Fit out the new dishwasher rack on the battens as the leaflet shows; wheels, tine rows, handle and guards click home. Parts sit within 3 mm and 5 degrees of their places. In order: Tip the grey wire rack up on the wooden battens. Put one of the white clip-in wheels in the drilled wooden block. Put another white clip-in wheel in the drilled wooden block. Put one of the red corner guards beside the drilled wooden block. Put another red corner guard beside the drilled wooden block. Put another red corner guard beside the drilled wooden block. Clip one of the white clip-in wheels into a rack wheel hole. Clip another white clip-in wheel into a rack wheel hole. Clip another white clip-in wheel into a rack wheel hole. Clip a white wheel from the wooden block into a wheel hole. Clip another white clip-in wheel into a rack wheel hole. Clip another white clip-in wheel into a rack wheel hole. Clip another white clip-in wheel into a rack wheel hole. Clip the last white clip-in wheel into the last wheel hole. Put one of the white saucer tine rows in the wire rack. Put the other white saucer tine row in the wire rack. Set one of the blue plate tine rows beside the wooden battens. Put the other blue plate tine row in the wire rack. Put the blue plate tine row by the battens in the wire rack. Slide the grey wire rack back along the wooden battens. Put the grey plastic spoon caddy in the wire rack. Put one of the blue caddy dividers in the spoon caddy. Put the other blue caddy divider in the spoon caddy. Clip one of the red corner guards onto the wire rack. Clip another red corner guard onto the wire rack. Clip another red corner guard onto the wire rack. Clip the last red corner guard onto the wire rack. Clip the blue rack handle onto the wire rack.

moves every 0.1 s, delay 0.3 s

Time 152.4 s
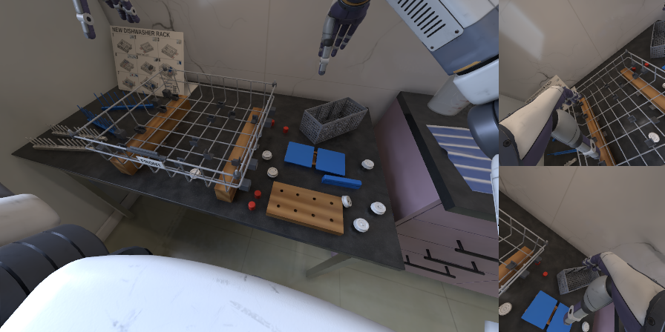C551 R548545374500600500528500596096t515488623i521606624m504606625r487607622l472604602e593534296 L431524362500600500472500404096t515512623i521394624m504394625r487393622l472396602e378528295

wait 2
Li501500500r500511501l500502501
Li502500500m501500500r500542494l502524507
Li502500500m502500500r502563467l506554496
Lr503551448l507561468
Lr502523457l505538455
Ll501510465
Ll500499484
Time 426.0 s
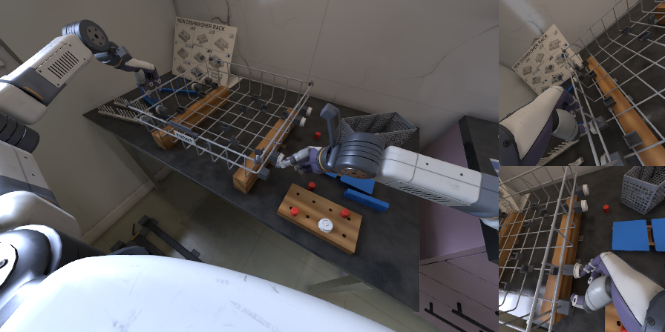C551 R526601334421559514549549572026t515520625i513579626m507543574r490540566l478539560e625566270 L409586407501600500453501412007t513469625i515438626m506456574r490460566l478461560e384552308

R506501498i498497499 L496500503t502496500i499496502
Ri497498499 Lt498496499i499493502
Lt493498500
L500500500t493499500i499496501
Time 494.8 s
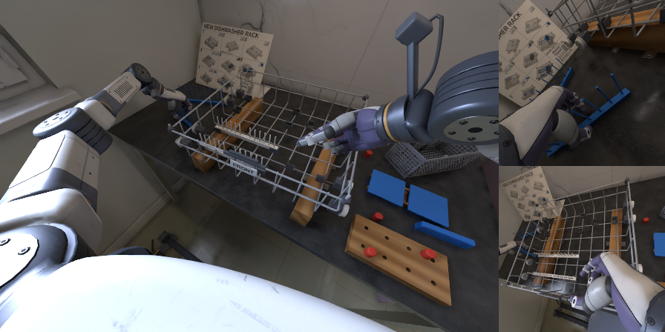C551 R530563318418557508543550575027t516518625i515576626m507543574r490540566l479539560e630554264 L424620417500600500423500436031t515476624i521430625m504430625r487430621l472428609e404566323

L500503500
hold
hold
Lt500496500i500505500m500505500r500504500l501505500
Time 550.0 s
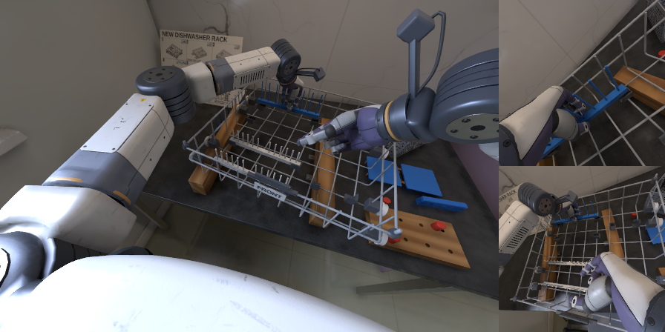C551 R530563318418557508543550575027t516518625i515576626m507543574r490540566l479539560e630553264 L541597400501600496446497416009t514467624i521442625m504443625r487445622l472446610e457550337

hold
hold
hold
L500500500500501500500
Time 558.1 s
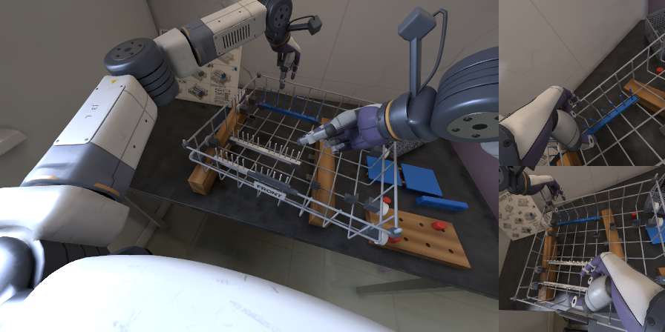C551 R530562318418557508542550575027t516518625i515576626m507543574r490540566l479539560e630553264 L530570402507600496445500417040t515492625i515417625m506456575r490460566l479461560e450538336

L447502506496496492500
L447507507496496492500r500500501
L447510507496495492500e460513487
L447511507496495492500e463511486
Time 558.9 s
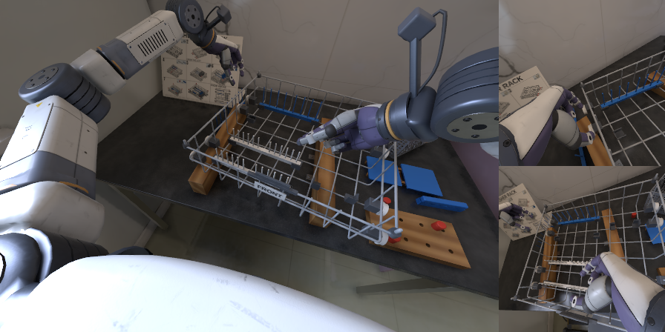C551 R530562318418557508543550575027t516518625i515576626m507543574r490540566l479539560e630553264 L489571406530595488457502410034t515487624i515420625m506456574r490460566l479461559e412546329

L447512507497496492500
L447512507496496492500e483508487
L447511506496495493500e486505490
L447511506496495493500e489505491
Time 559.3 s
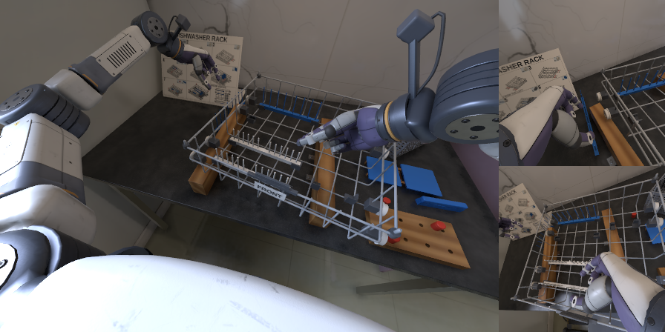C551 R530563318418557508543550575027t516518625i515576626m507543574r490540566l479539560e630553264 L463576409544589486464503407034t515487624i515420625m506456574r490460566l479461559e400553322

L449511506497496492500e493505494
L451511506497496492500
L459510505497496494500
L473507504498497496500
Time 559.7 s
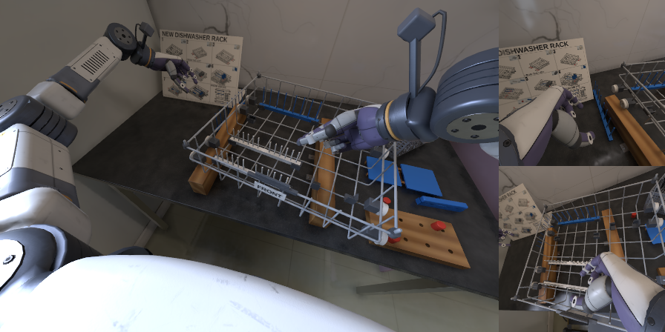C551 R530562318418557509543550575027t515518625i515576626m507543574r490540566l479539560e630553264 L441581412555582484471501404034t515487624i515420625m506456574r490460566l479461559e393555317

L485503502
L494501500
hold
hold
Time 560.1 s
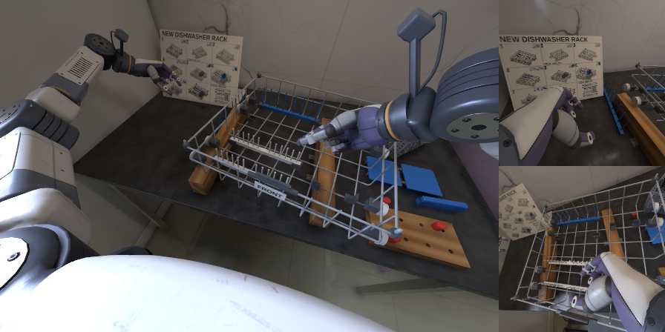C551 R530562318418557508543550575027t516518625i515576626m507543574r490540566l479539560e630553264 L426584414562577485476500403034t515487624i515420625m506456574r490460566l479461559e393557317

hold
B500500496
B500499482
B500499464
B500500449
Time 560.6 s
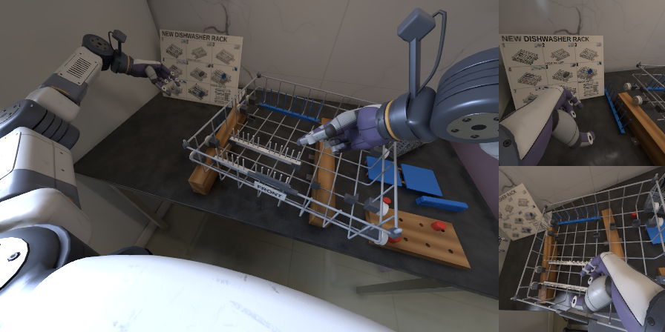C551 R530562318418557508543550575027t516518625i515576626m507543574r490540566l479539560e630553264 L425584414562577485476500403034t515487624i515420625m506456574r490460566l479461559e393557317

B500500442
B500499441
L499500500 B500499448
B500500461
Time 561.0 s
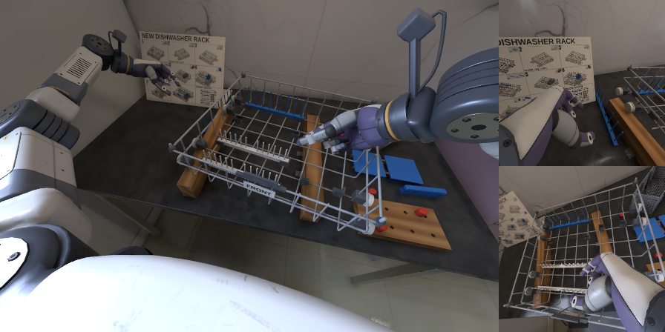C551 R530562318418557509543550575027t516518625i515576626m507543574r490540566l479539560e630553264 L425584414562577484475500403034t515487624i515420625m506456574r490460566l479461559e393557317

B500500480
hold
hold
hold
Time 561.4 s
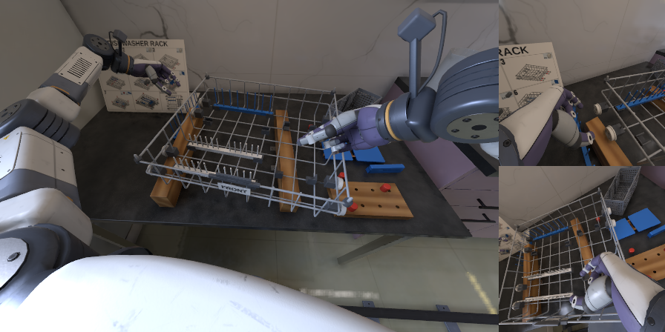C551 R530562318418557509542550575027t515518625i515576626m507543574r490540566l479539560e629553264 L425584414562577484475500403034t515487624i515420625m506456574r490460566l479461559e393557317

hold
L501501500
L500505500
L499510500
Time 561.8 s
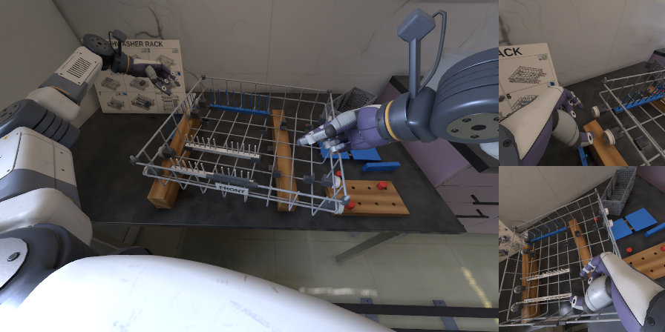C551 R530562318418557508543550575027t516518625i515576626m507543574r490540566l479539560e630553264 L425584414562577485476500403034t515487624i515420625m506456574r490460566l479461559e393557317

L499516500
L500520501
L500521500
L500518500
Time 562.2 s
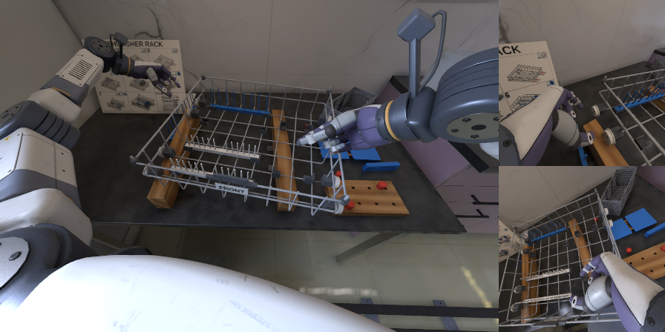C551 R530562318418557508543550575027t516518625i515576626m507543574r490540566l479539560e630553264 L425587414562577484475500403034t515487624i515420625m506456574r490460566l479461559e393558317

L500513500
L500509500
hold
hold
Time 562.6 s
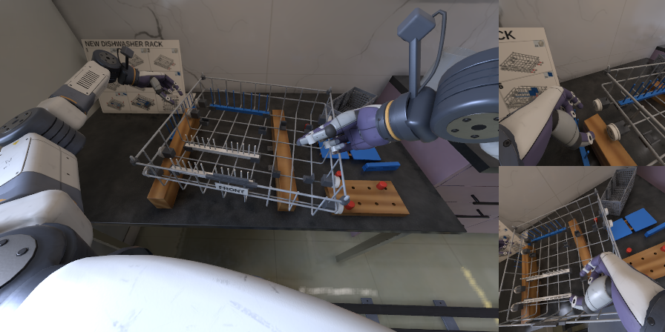C551 R530562318418557508543550575027t516518625i515576626m507543574r490540566l479539560e630553264 L425595414562577484476500403034t515487624i515420625m506456574r490460566l479461559e394562317

R500500499
hold
R500500500
hold
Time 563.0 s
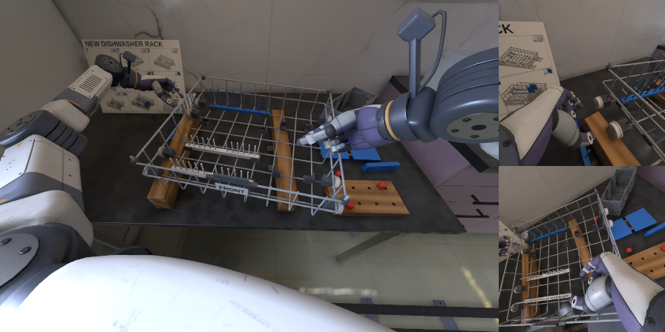C551 R530562318418557508543550575027t516518625i515576626m507543574r490540566l479539560e630553264 L425597414562577485476500403034t515487624i515420625m506456574r490460566l479461559e394563317

L500501500
L500504500500499500500
L500509500
L499515500499498499500
L498520501499497499500
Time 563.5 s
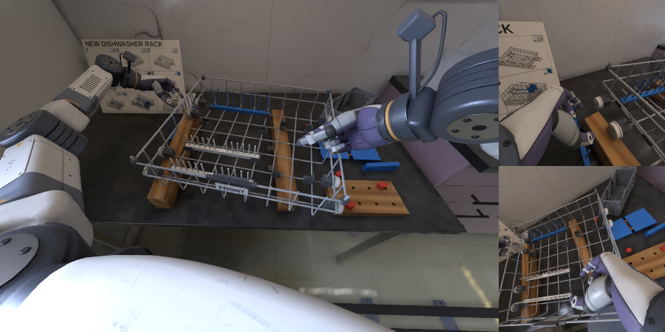C551 R530562318418557508543550575027t516518625i515576626m507543574r490540566l479539560e630553264 L425597414562577485476500403034t515487624i515420625m506456574r490460566l479461559e394563317

L498521501
L499519500500499500500
L500516500
L500513500
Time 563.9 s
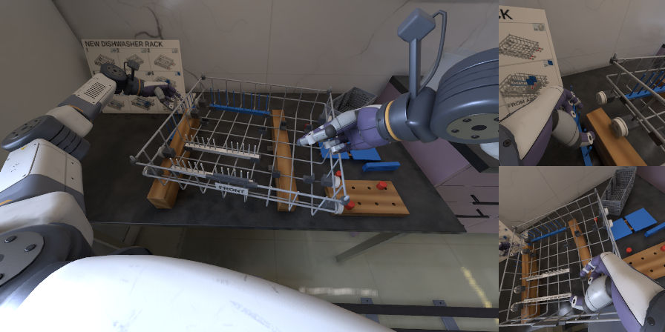C551 R530562318418557508543550575027t516518625i515576626m507543574r490540566l479539560e630553264 L424603414563576486478499402034t515487624i515420625m506456574r490460566l479461559e394566316

L500511500
L500507500
L500503500
hold
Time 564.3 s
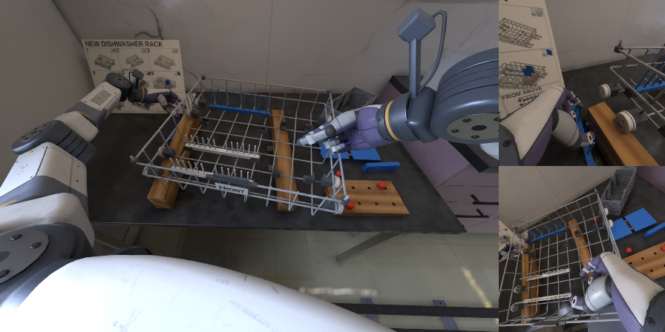C551 R530562318418557508543550575027t516518625i515576626m507543574r490540566l479539560e630553264 L424610414563576486479499402034t515487624i515420625m506456574r490460566l479461559e395569316

hold
Lt500493500i500506500
Lt500495500i500504500
Lt501482497i502517497m500500498r500500498l500499499
Lt500496500i500505500m500501500r499500500l500499500
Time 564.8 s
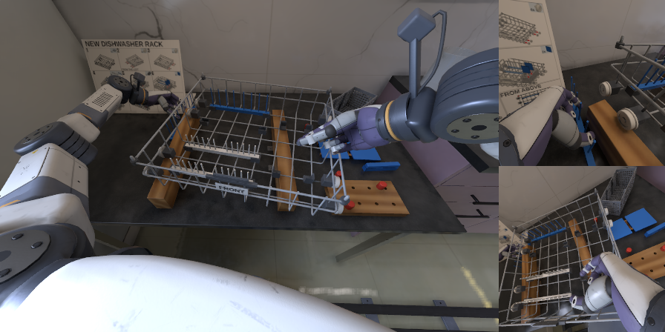C551 R530562318418557508543550575027t516518625i515576626m507543574r490540566l479539560e630553264 L424612414563576486479499402034t515487624i515420625m506456574r490460566l479461559e395570316

Lt499498500i499503500r500500501
Lt500496500i500504500m500500501r500500501
Lt502477494i503522494m500500497r500500497l500500498
Lt500494499i500506499m500499500r500500499l500501500
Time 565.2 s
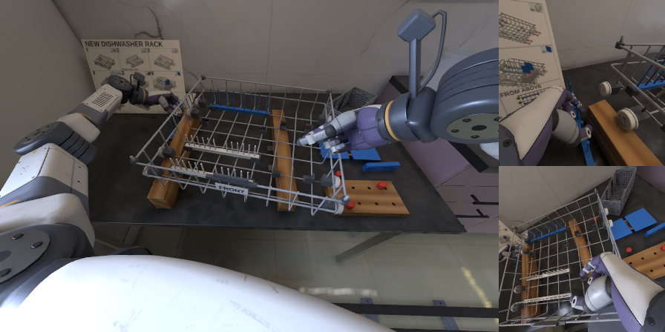C551 R530562318418557508543550575027t516518625i515576626m507543574r490540566l479539560e630553264 L424612414563576486479499402015t516475623i516432624m506456573r490460565l479461559e395570316

Lt501486496i502513496m500500498r500499498l500500498
Lt500489496i501510496m500500497r500500497l501500497
Lt500495499i501506499l501499497
Lt499502502i499499502m500500497r500500497l501499498
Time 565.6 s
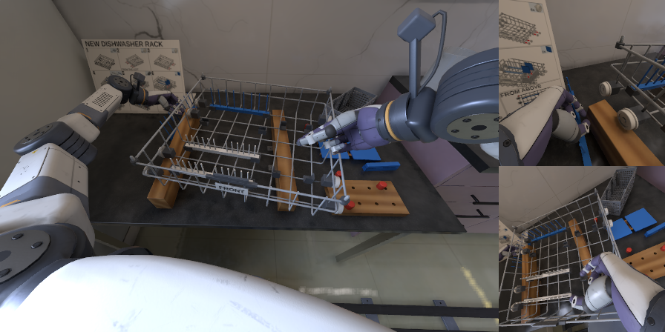C551 R530562318418557508543550575027t516518625i515576626m507543574r490540566l479539560e630553264 L424612414563576486479499402001t516465622i517441623m506457573r490460565l478461558e395570316

Lt498517505i497480505m500501504r500499503l500500502
Li498483503m500501504l500500502
hold
Li500497500m500499501r500500502l500500502
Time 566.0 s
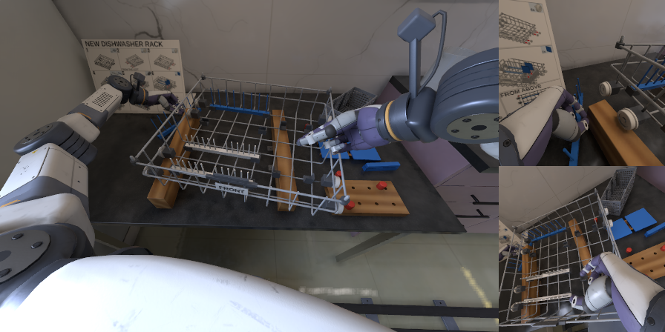C551 R530562318418557508543550575027t516518625i515576626m507543574r490540566l479539560e630553264 L424612414563576486479499402000t516460621i517446622m506457569r490460561l479460555e395570316

Lm500499501
Lt501501499r500501501
Ll500501501
Lt501497499i500501500
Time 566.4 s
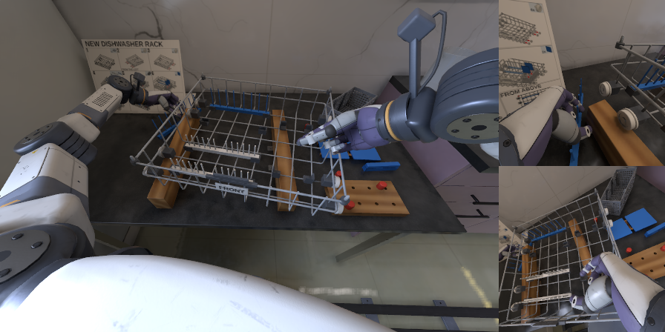C551 R530562318418557508543550575027t516518625i515576626m507543574r490540566l479539560e630553264 L424612414563576486479499402017t514476625i515430625m506458573r490459565l479460558e395570316

L500498500t501488498i501509498m500500499r500500499l501500499
L500495500t500498500i500503500m500499500r500499500l501500500
L500490500t501485496i502516496m500500499r500500498l500500499
L500487500t499505501i499498501m500500501r500500501l500500501
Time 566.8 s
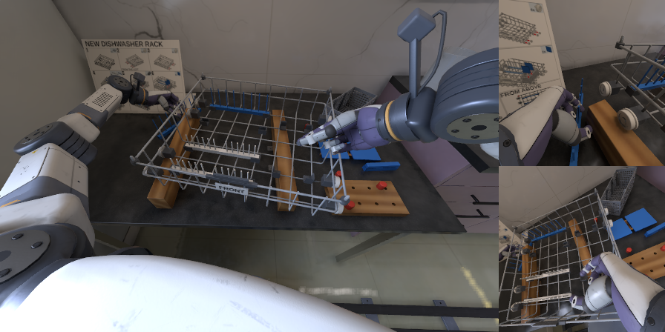C551 R530562318418557508543550575027t516518625i515576626m507543574r490540566l479539560e630553264 L424612414563576486479499402018t515476624i515429625m506457574r490460566l478461560e395570316

L499486500i499496501e496490498
L499484500r500500501
L500479500
L501474500
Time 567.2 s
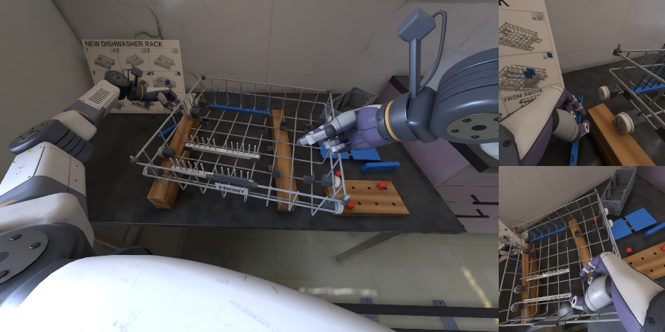C551 R530562318418557508543550575027t516518625i515576626m507543574r490540566l479539560e630553264 L424608414563576486479500402005t515468623i516438624m506457574r490460566l479461559e394568316

L500470500
L500469500
L500475500
L500484500
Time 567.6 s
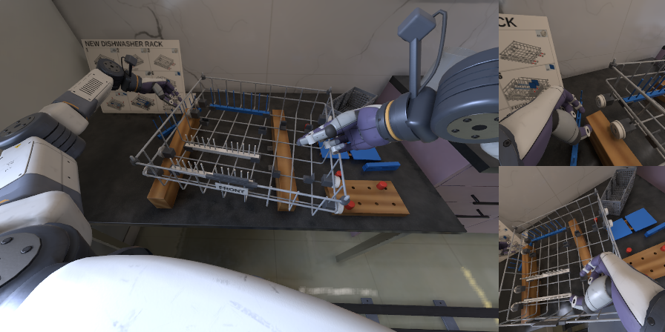C551 R530562318418557508543550575027t516518625i515576626m507543574r490540566l479539560e630553264 L424598414563576486479500402014t515474624i515433625m506457574r490460566l479461560e393564316

L500492500
hold
hold
hold
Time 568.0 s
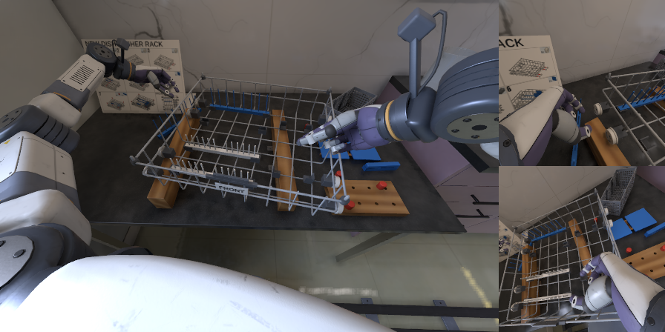C551 R530562318418557508543550575027t516518625i515576626m507543574r490540566l479539560e630553264 L424589414563576486479500402014t515474624i515433625m506457574r490460566l479461560e392560316

hold
Li500499500
Lt500506502i500492502m499500507r500501502
Lt500518502i501479502m499494525r500503515l501503507
Lt500530500i503471500m497469544r498484543l500497531
Lt501531497i502472497m501445541r496449552l496469547
Li503483497m501448524r497435536l492438535
Li502492498m499470506r500455512l493441511
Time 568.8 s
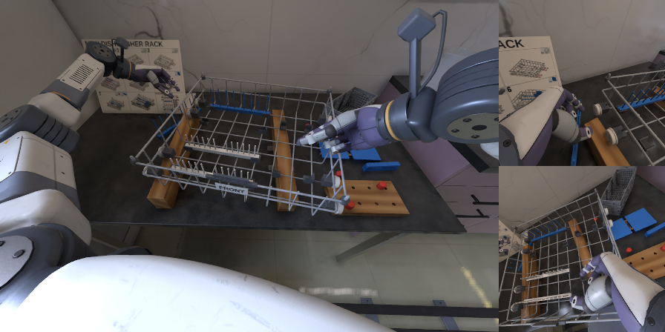C551 R530562318418557508543550575027t516518625i515576626m507543574r490540566l479539560e630553264 L424588414563576486479500402020t514478625i515428627m506457579r490461568l479461560e392560316

Lm499485500r501480499l498469496
Lr500490499l500489495
Lr500493499l500494497
L500500500500499501500t500486501i500509501m499511500r500510500l500509504
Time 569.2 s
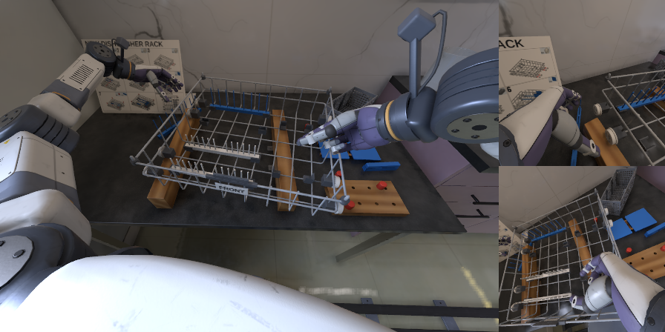C551 R530562318418557508543550575027t516518625i515576626m507543574r490540566l479539560e630553264 L424589414563576486479499402096t515511623i521395625m506401626r487403623l472408608e392560316

L500500500499497502500t500483501i500512501r500511500l500509504
L499500499498494503500t499485501i500513500m500512500r500511500l500510504
L499499498497491505500t499487500i501511500m500512500r500511500l500512502
L499499497496489508500t500486500i500512500m500512500r500511500l500511500
